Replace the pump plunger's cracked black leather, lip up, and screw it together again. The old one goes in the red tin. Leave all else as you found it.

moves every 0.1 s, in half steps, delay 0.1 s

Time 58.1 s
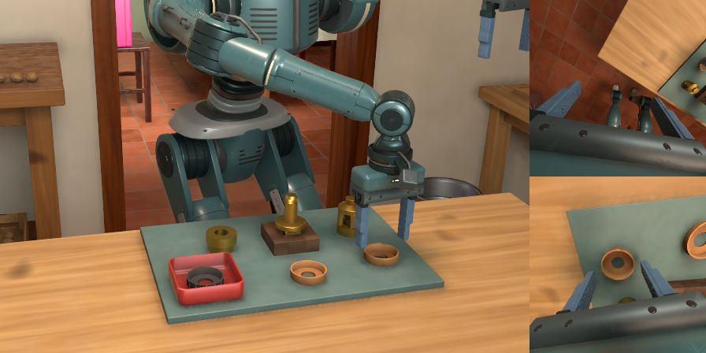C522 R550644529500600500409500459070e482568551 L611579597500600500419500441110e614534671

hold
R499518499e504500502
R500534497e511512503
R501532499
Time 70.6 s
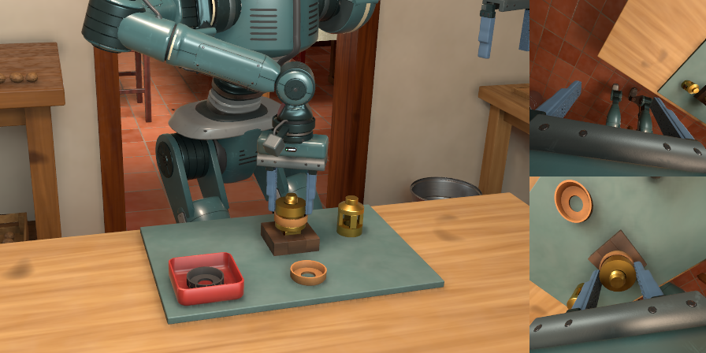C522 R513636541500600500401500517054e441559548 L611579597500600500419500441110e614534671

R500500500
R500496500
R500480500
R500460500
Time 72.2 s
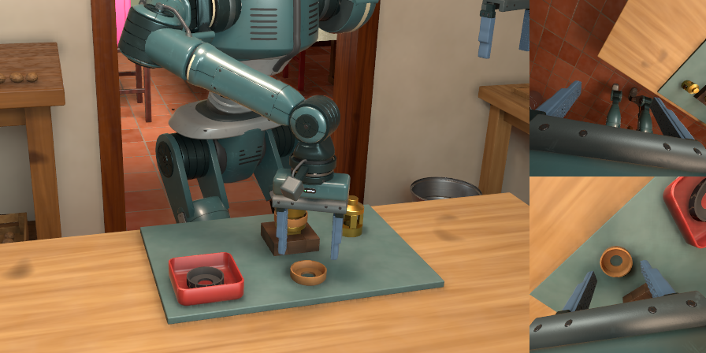C522 R519642513500600500401500517070e456564546 L611579597500600500419500441110e614534671

hold
R500500500
R500504500
R500518500
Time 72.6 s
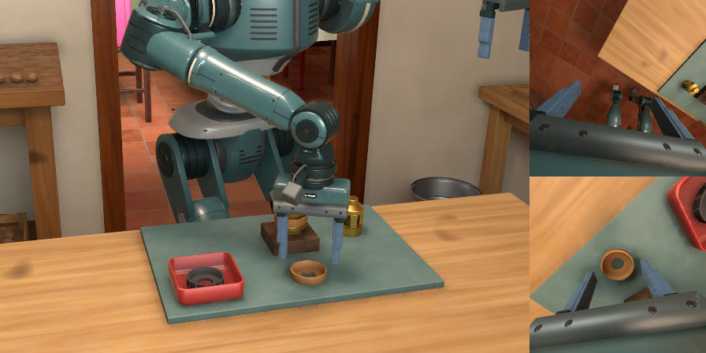C522 R520643513500600500401500517070e457565546 L611579597500600500419500441110e614534671

R500532500
R500532500
R500522500
hold
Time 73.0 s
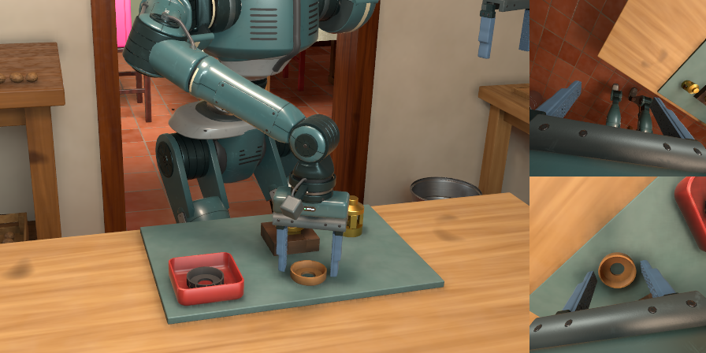C522 R519649513500600500401500517070e458568546 L611579597500600500419500441110e614534671

R501502501
R501500501500500500482
R500500500
hold
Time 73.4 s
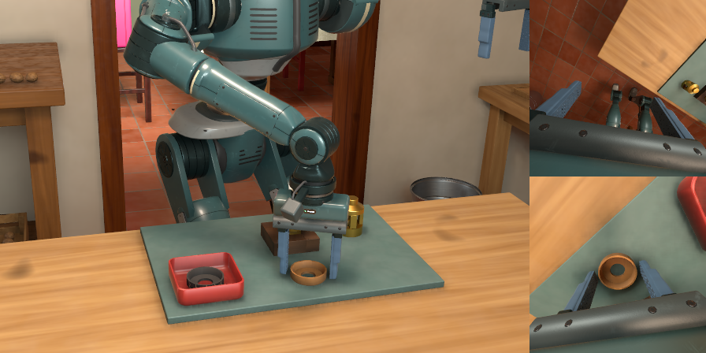C522 R520650513500600500401500517063e458568546 L611579597500600500419500441110e614534671

hold
hold
R500500500500500500496
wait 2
R500482500
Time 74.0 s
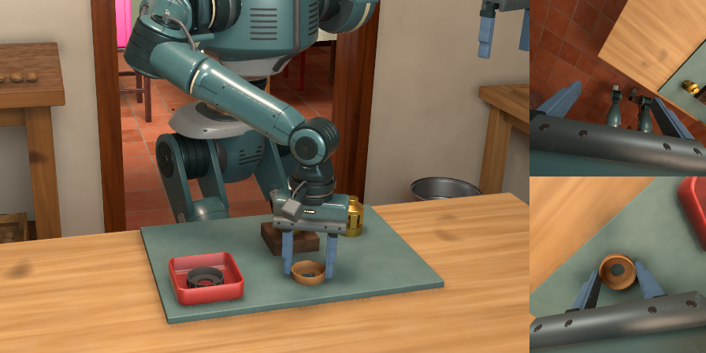C522 R520650513500600500401500517054e458568546 L611579597500600500419500441110e614534671

R500460503
R497438511
R495426521
R491420535
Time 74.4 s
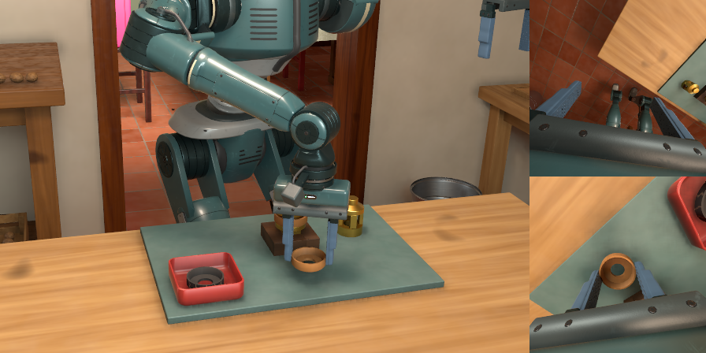C522 R519642514500600500401500517053e455564546 L611579597500600500419500441110e614534671

R489422550
R485436567
R482452578e457468509
R480474583e464478508
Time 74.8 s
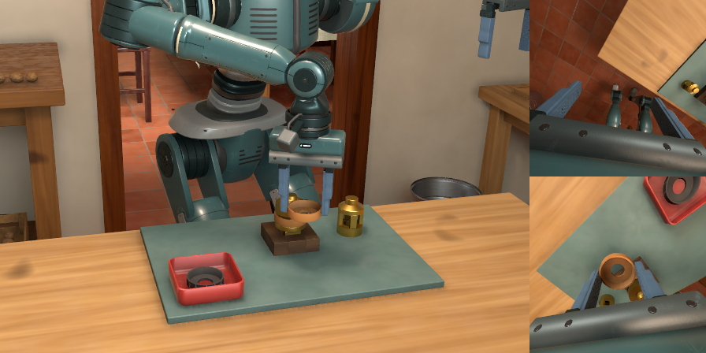C522 R517626524500600499401500517053e447556547 L611579597499600500419499441110e614534671

R483492577e468488507
R487510555
R493518531
R496516514
